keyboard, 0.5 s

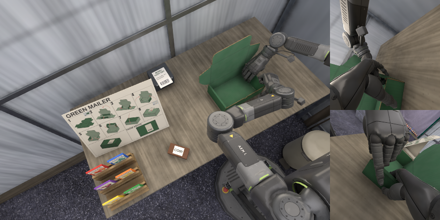R 371 979 584, 0 100 -1, -80 0 -60, 11, tips 16 51 122, 21 78 125, 4 77 125, -13 74 121, -28 80 110. L 391 933 505, -26 92 29, -29 21 -93, 71, tips 15 12 123, 15 -104 124, 6 -43 74, -10 -41 66, -21 -39 60. Base. Camera 1008, -11 92 39, 99 11 0

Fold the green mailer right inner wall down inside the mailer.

R> f1 s1 x11 L> a6 f32 w1 e3 x1
